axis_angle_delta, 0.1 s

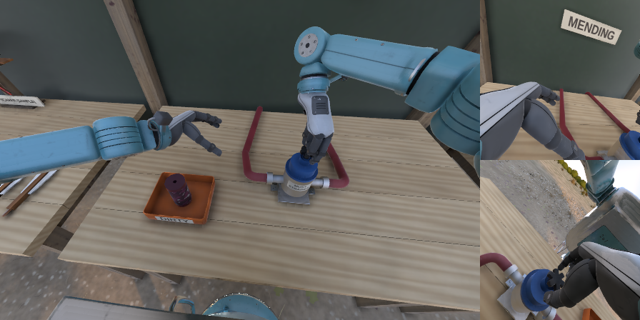R 486 -132 194, 0 0 -100, -99 -13 0, 33, tips 15 14 125, 15 79 125, 7 43 74. L 505 109 202, 17 -80 -57, -98 -20 -1, 96, tips 15 12 123, 21 -106 124, 4 -106 126. Base. Camera 152 8 522, 65 7 -76, 11 -99 0

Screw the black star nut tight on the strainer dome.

right position: 0.0 0.1 0.0; rotation: 0.00 0.00 -1.00 0.7; gripper: 2.5; thumb: 0.0 0.7 0.0; index: 0.0 -0.7 0.0; middle: 0.0 0.0 -0.1
left thumb: 0.0 0.0 0.1; index: 0.0 0.0 0.1; middle: 0.0 0.0 0.0
base: 0.0 0.0 0.0
